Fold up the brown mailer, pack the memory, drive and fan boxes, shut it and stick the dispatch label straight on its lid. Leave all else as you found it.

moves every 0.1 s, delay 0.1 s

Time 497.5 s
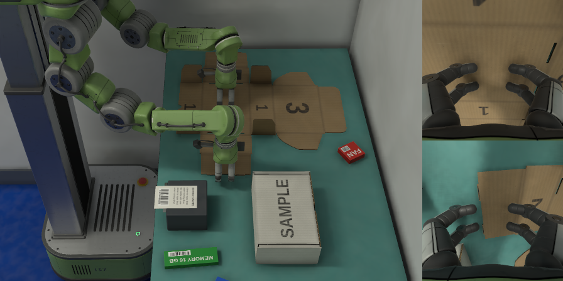C547 R509837531500598521503479598048t518468630i518532631m482532631r482468630e436788541 L511839603500600500503500600048t518532631i518468630m482468630r482532631e442789634

hold
L500500501
hold
hold
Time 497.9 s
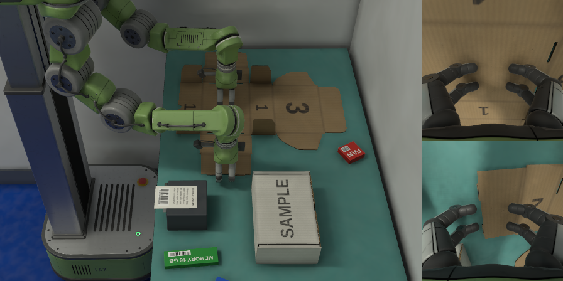C547 R509837531500598521503479598048t518468630i518532631m482532631r482468630e436788541 L511840603500600500503500600048t518532631i518468630m482468630r482532631e442789634

L499500501
R500502500 L499503501
R500505501 L500506501
R500506501 L500507500
R500506501 L500507500
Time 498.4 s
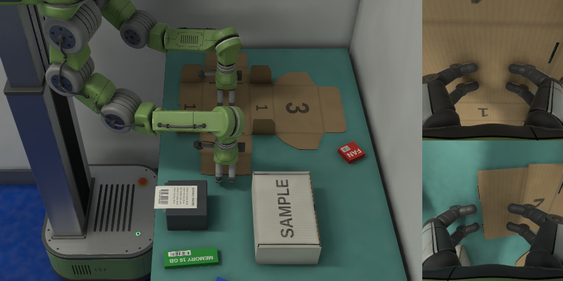C547 R510839531500598521503479598048t518468630i518532631m482532631r482468630e437789541 L512841603500600500503500600048t518532631i518468630m482468630r482532630e442789634

R500506501 L499508500
R500505501 L499511500t500499500r500500501
R501503503 L499511500500499501500i500499501m500499501
R501502505 Lt500499501i500499502
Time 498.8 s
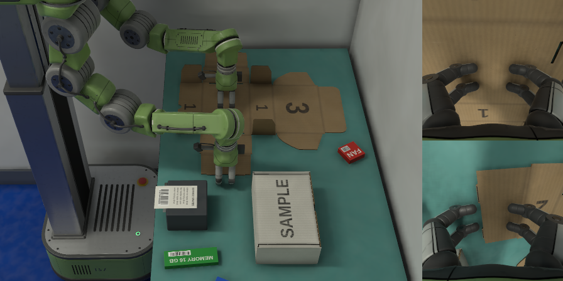C547 R509841531501598521503479598048t518468630i518532631m482532631r482468630e437790541 L512842603501600500503500600048t518533629i518469629m482469629r482532629e442790634

R501502507 Lm500499502
R501501508 Lt500498502i500498503r500499502
R500498506502499500500t500501501 Lm500498503r500499503
R500495503504499500500
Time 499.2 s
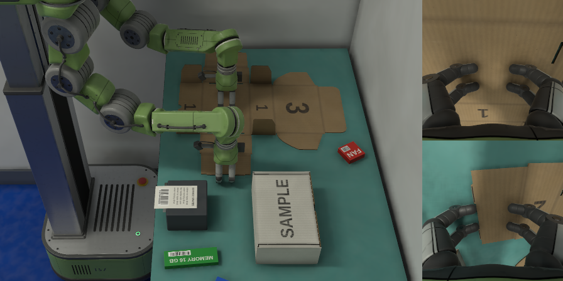C547 R510841534501598520503480598049t518467630i518532631m482532631r482467630e436790542 L512842603501600500502500600048t518533630i518469629m482469629r482533629e442790634

R501491502506500500500 Lt500498502i500497503
R501487503507500500500t500503499r500502500 Li500497503m500497503
R501483505509500500500t500504499
R501481507510500500500r500503500 Li500496504
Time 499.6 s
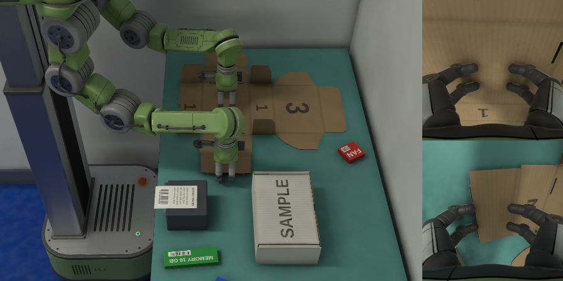C547 R509836534501596528502472596051t518465632i518532631m482532631r482466631e438788540 L512842602501600500502500600047t518532630i518469630m482469630r482533630e442790634

R501481510507500500500t500506498 Lm500496503
R501482514r500504500
R501484519t500506498r500504500 Li500495503
R502486522t500506498r500504500 Li500494503m500495502r500498502
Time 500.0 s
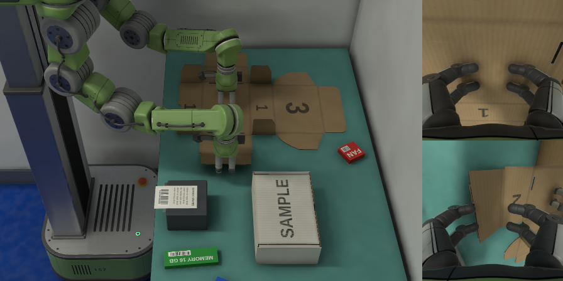C547 R510828537502594535502465594050t518466631i518532631m482532631r482467631e438785540 L512841602501600500502500600046t518532631i518470630m482470631r482533630e442789634

R502490524t500506499r500504500
R502493525t500505500 Li500493503m500494502
R501497526t500500501
R501501524t500498502r500502502
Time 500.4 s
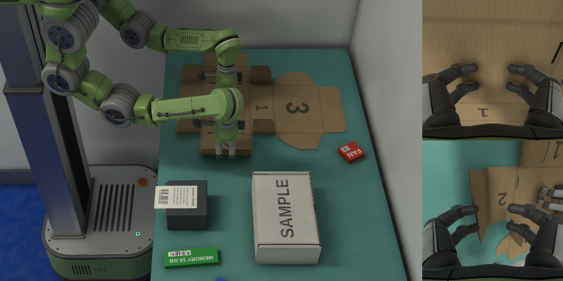C547 R510822546502594534502466594044t518472629i518532631m482532631r482469629e438785543 L512841603501600500502500600046t518531631i518469630m482469631r482532630e442789634

R501510518501500501500t500496503r500501503 Lt500501501i500493503
R501519511500500501500t500495503r500500503 Lm500495502
R501530503t500493504r500498504
R500539497t500491506r500491506
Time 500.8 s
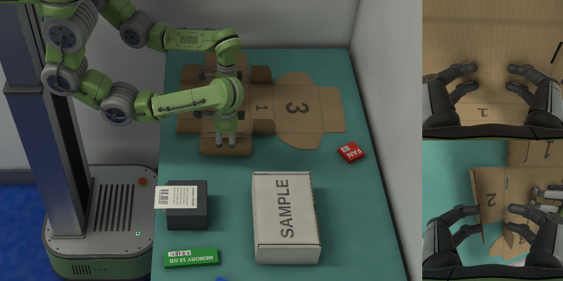C547 R510824552502594533502467594044t518472629i518532631m482532631r482479625e437788544 L512841603501600499502501600046t518530631i518468630m482468631r482531630e442790634

R502535494t500497501r500490505 Lt500502502r500500503
R501528495t500500499 Lt500503502i500493504
R500517498499500500500r500497501
R500506501497500500500t500502499r500500499 Lr500500503
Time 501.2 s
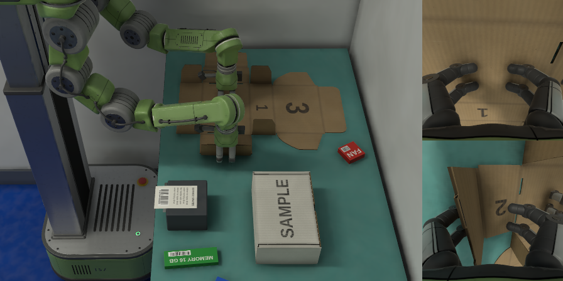C547 R510838550501594534502466594049t518467631i518532631m482532631r482466633e435792544 L512841603501600500502500600046t518531631i518468630m482468630r482532630e442790634

R501493504497500500500r500501498 Lt500503502
R501484507r500502498
R501477509501500500500
R501474512504500500500 Lr500501503
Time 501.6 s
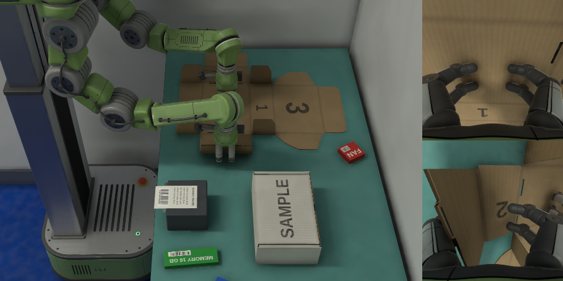C547 R510834551501595531502469595049t518467631i518532631m482532631r482467632e436790545 L512841603501600500502500600046t518531631i518469630m482468631r482532631e442790634

R502473517504500500500r500502499 Li500492504
R502474521503500501500
R502477526r500502499 Lr500501502
R502481528t500502500
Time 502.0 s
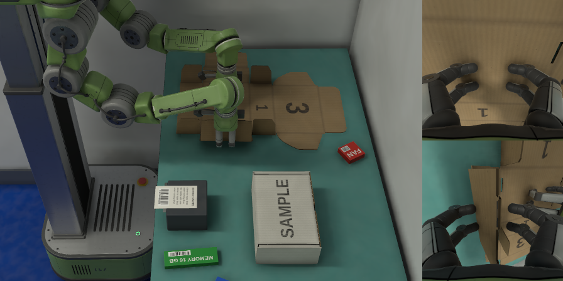C547 R510822559501594535502465593049t518467631i518532631m482532631r482467631e437787546 L512841603501600500502500600046t518531631i518469630m482468631r482532631e442790634

R502486530t500502500 Li500491504
R502490531t500502500
R502494529
R502497524
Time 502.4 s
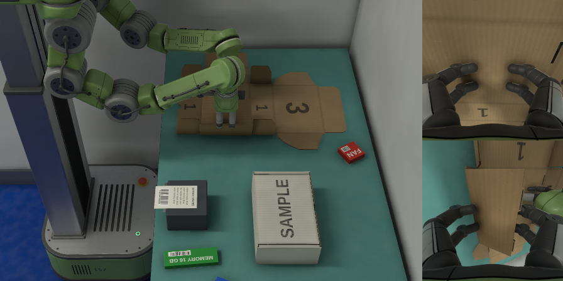C547 R510817571501594535502465594047t518468630i518532631m482532631r482468630e439786549 L512841603501600500502500600046t518531631i518469630m482468631r482532630e442789634

R501499514
R501499504 Li500490504m500496503
R501495494499500498500t500500501
R501489487497501496500
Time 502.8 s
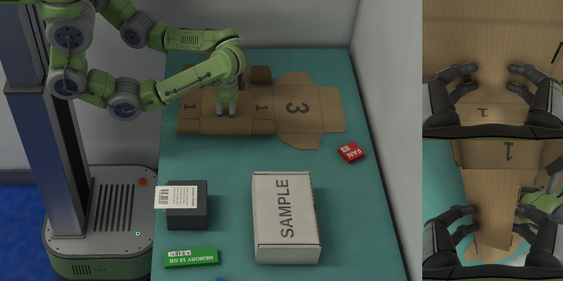C547 R510816576501594535502465593047t518469630i518532631m482532631r482468630e439786550 L512841603501600500502500600046t518531631i518469630m482468631r482532630e442789634

R501484482495502495500r500499500e491490498 Le499504500
R500482480494502494500t500500501
R500481479494502494500
R500481479494502494500 Lm500496502
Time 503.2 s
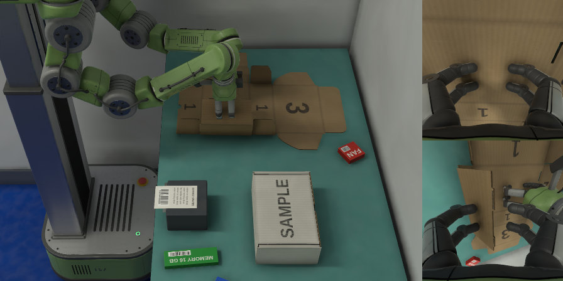C547 R510808568510595528502471596048t518468632i518532631m482532631r482468630e435782549 L512841603501600499502501600047t519531631i518468631m482468631r482532631e442790634

R501483481494502495500t500500499
R501486485495501496500
R501492491
R501498496499500499500 Lt499502502i500490504
